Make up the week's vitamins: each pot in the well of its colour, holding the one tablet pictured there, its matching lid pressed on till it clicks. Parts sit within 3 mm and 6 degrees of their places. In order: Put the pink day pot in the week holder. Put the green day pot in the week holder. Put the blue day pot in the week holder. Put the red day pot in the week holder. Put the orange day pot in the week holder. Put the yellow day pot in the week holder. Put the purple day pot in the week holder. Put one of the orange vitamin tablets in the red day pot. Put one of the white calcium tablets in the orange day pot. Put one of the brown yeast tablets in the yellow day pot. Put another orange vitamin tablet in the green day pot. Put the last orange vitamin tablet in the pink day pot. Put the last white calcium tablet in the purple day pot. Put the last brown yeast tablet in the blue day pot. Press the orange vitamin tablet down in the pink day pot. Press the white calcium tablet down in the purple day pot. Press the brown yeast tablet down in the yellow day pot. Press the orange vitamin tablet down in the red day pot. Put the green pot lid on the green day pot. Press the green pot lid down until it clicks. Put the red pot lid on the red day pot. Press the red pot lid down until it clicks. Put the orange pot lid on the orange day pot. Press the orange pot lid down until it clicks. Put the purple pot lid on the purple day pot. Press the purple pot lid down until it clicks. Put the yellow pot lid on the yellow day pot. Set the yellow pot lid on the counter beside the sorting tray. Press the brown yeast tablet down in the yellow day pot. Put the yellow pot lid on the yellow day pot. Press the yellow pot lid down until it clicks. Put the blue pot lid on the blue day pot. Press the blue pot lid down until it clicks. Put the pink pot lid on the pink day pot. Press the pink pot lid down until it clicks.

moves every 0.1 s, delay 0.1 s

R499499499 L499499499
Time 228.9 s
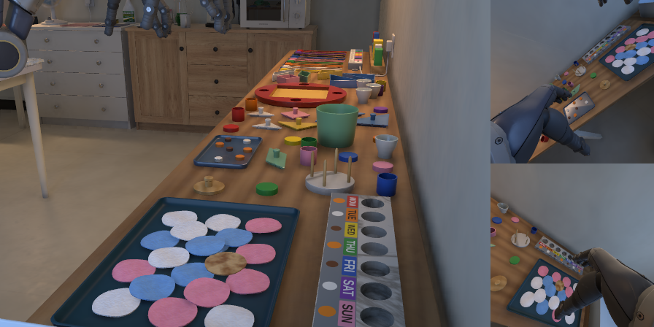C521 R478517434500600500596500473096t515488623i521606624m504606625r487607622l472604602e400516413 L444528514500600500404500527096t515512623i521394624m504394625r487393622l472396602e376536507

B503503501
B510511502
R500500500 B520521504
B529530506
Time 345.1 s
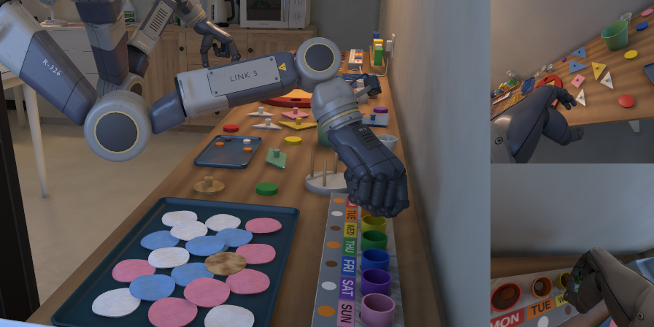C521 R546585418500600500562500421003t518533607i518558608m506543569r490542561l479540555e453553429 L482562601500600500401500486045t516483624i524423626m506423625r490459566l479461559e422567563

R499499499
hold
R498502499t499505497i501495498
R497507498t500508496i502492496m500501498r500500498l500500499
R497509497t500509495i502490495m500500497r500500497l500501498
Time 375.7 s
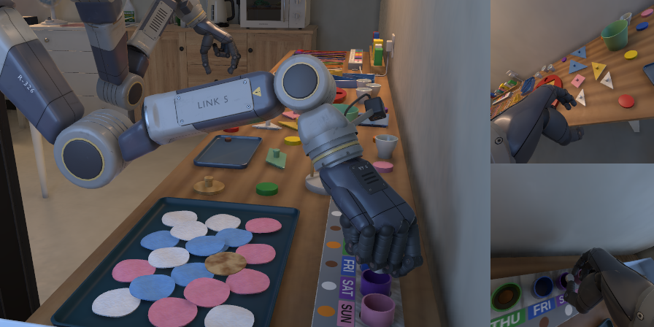C521 R538585380500600500562500421004t518532606i518560608m507543569r490541561l478540555e448557416 L482562601500600500401500486045t516483624i524423626m506423625r490459566l479461559e422567563

R497509500r500501498l500501498
R497508499t500503498m500500497r500501498
R498505499t500503498i501496498m500500498l500500499
R500502498t500501499i500499499m500500501r500500501l501499500
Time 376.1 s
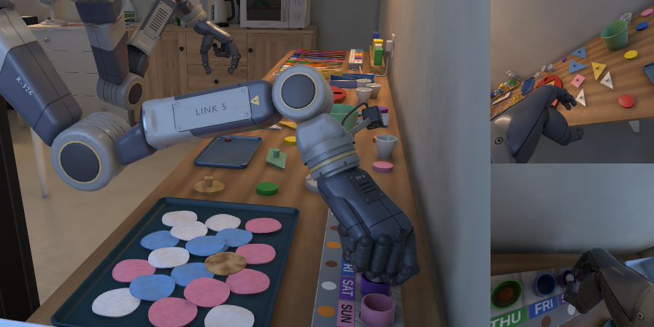C521 R537588380500600500562500421004t518532607i518559608m507544566r490542559l478541553e447558416 L482562601500600500401500486045t516483624i524423626m506423625r490459566l479461559e422567563

R501501498t500499500i500501500l500499501
R500501498t500497500i500502500l500500501
R499500499t500496501i500504500
R498494501500497500500t500495500i499505500
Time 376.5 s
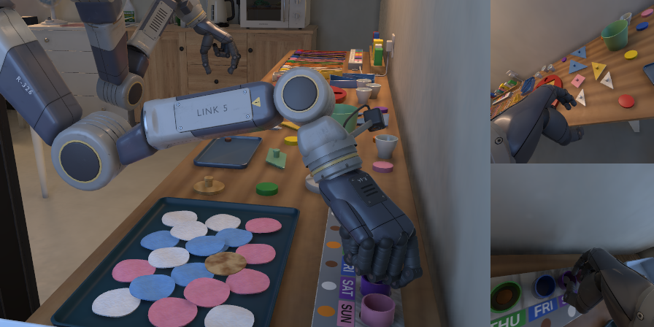C521 R538588379500600500562500421007t518531606i518560607m507544567r490542560l478540554e447558416 L482562601500600500401500486045t516483624i524423626m506423625r490459566l479461559e422567563

R496488506501493500500t500496500i499506500m500500502r500499502l501500501
R492488519501488501500t500499499i499503500m500499504r500499503l500500502
R489492532501484501500m500499505r500498503
R486494542501482501500t500501500r500499503l500500502
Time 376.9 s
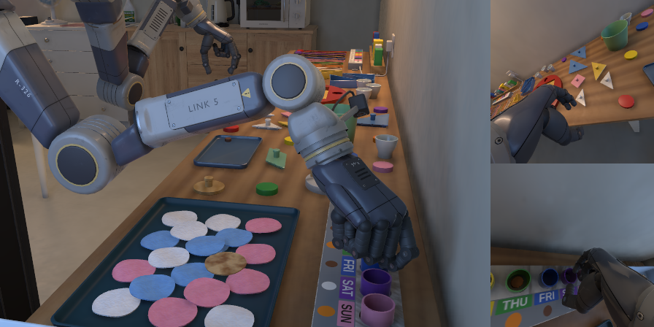C521 R536584385499600501572501431013t518527606i517566607m507543570r490541562l478541556e445559417 L482562601500600500401500486045t516483624i524423626m506423625r490459566l479461559e422567563

R484495548501482501500m499500503r500500502
R483497550501483501500r500500502
R483498550501483502500r500500502l500500501
R483498550501484502500
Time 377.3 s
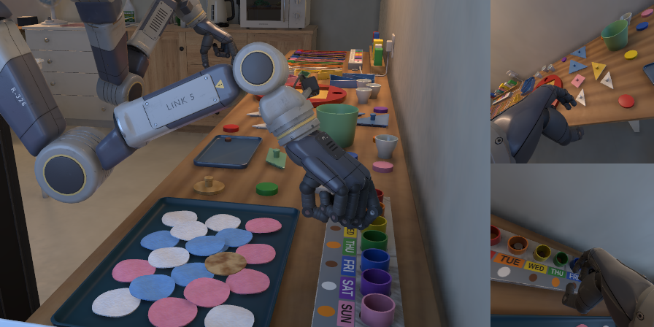C521 R529583407497600501588503453012t518528606i517566607m506543574r490540565l478540557e438565421 L482562601500600500401500486045t516483624i524423626m506423625r490459566l479461559e422567563

R483498550501484501500
R482498550501484501500l501499502
R482499550501485502500
R483499550501486502500l501499501
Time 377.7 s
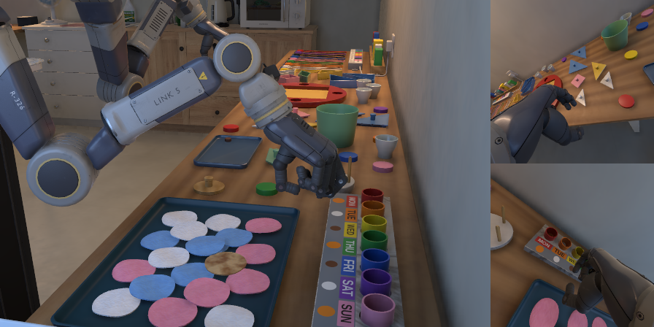C521 R522582430495600501597505476012t518528606i517566607m506543574r490540566l479540559e432568425 L482562601500600500401500486045t516483624i524423626m506423625r490459566l479461559e422567563

R483499550501486501500
R483499550501485501500
R483500550500485501500
R483500550500485501500
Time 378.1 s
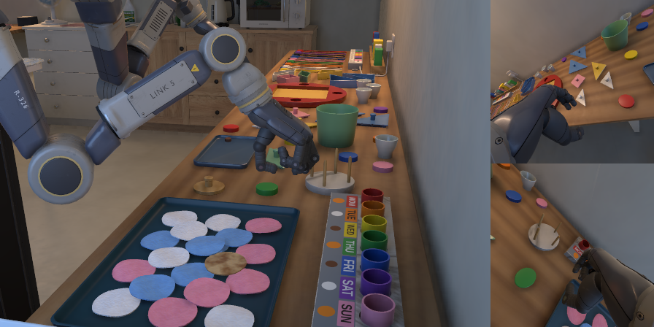C521 R515582453493600500600507498012t518528606i517566607m506543574r490540566l479539560e430569429 L482562601500600500401500486045t516483624i524423626m506423625r490459566l479461559e422567563

R482500550500486502500
R482500550500486502500
R483500550501485501500
R483501550501485501500
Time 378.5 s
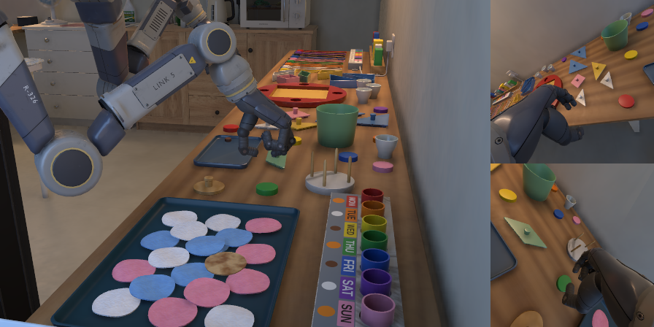C521 R507582476491600497597509521012t518528606i517566607m506543574r490540566l479539560e430569433 L482562601500600500401500486045t516483624i524423626m506423625r490459566l479461559e422567563

R483501550500485501500
R483501550500485501500
R482502550500485501500
R482502551500485501500
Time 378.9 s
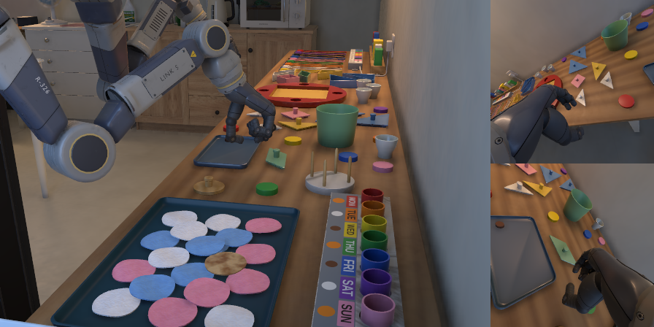C521 R500583499490599495590511543012t518528606i517566607m506543574r490540566l479539560e433566439 L482562601500600500401500486045t516483624i524423626m506423625r490459566l479461559e422567563

R483502550500484501500
R483504550500483501500
R483505550500483501500
R483505548500483501500
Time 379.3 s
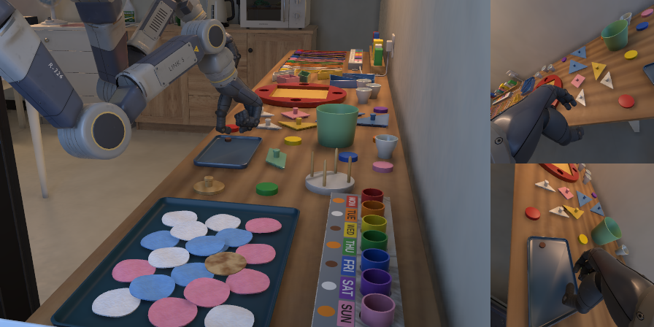C521 R493585522490599491576514564012t518528606i517566607m506543574r490540566l479539560e437561448 L482562601500600500401500486045t516483624i524423626m506423625r490459566l479461559e422567563

R484507543500483501500
R488509533500483500500
R492510522500485500500
R495506510500491500500
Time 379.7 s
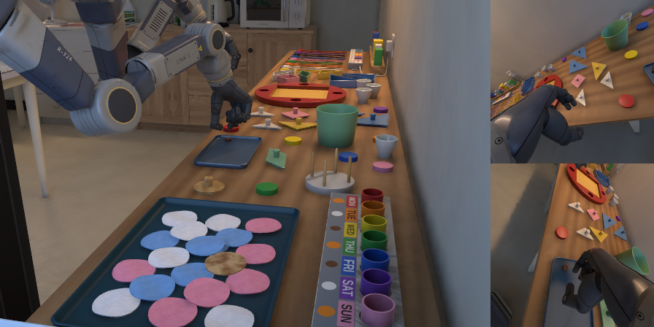C521 R487589539491599487557516581012t518528606i517566607m506543574r490540566l479539560e440554458 L482562601500600500401500486045t516483624i524423626m506423625r490459566l479461559e422567563

hold
hold
hold
R500507499
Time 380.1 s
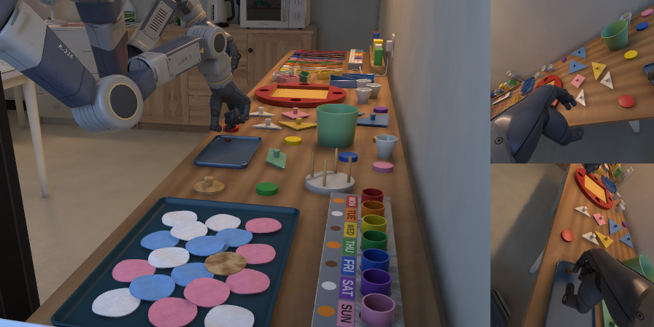C521 R487590541492599487552516584012t518528606i517566607m506543574r490540566l479539560e441553459 L482562601500600500401500486045t516483624i524423626m506423625r490459566l479461559e422567563

R500514499
R500514499
R499509499
R497505495
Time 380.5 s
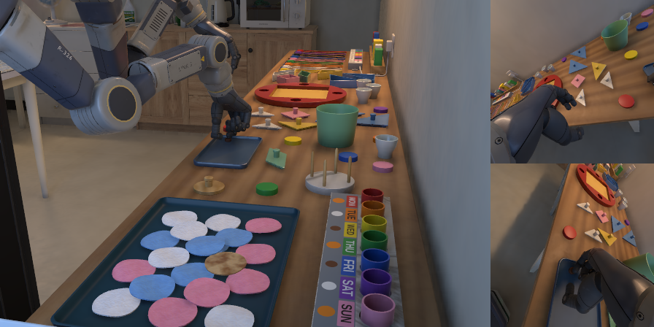C521 R487595541492599487553515584012t518528606i517566607m506543574r490540566l479539560e440553459 L482562601500600500401500486045t516483624i524423626m506423625r490459566l479461559e422567563

R495503491
R495502490i500501502
R495502489
R494502489
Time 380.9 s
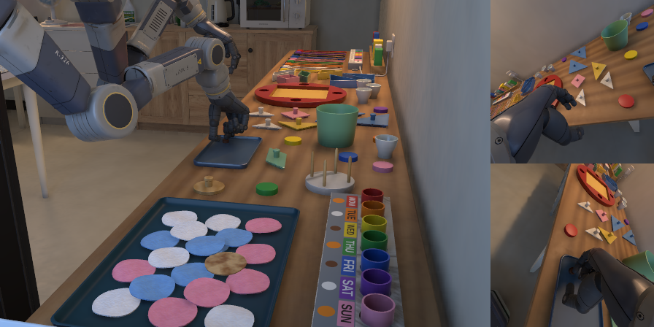C521 R486595538492599488553515584012t518528606i518566607m506543574r490540566l479539560e439556456 L482562601500600500401500486045t516483624i524423626m506423625r490459566l479461559e422567563

R494502490
R496497493i499501502
R499492496
R502490503503500498500
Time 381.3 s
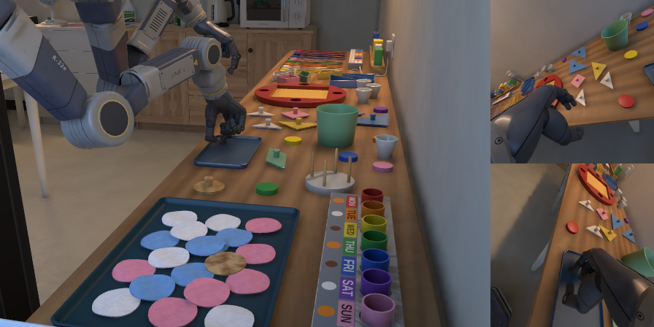C521 R484594535492599487552515584012t518528606i517567609m506543574r490540566l479539560e438558454 L482562601500600500401500486045t516483624i524423626m506423625r490459566l479461559e422567563

R503490507507500496500i500500499
R504494508509500495500
R504496508508500495500
R502498505505500497500
